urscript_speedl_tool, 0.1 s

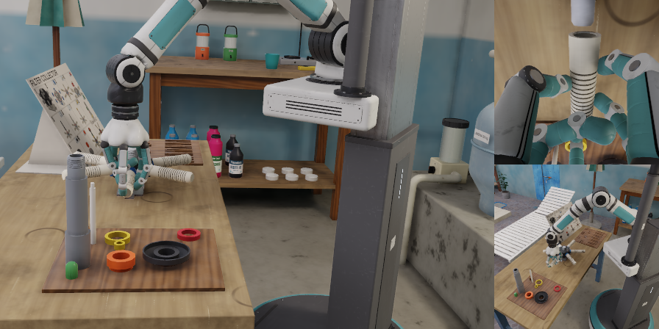R -257 416 1276, 0 100 -1, 69 -1 -72, 54, tips 0 -20 145, 42 -12 148, 16 22 148, -35 47 147, 20 7 93. Base. Camera 482, 2 27 96, 100 -6 0

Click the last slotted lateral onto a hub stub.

speedl(in_tool([0.025, -0.041, -0.008, 0.00, 0.00, 0.00]), a=5)
rq_move(191)
set_thumb([0.000, 0.000, 0.000])
set_index([0.000, 0.000, 0.000])
set_middle([0.000, 0.000, 0.000])
set_ring([0.000, 0.000, 0.000])
set_little([0.000, 0.000, 0.000])
set_base([0.000, 0.000, 0.00])
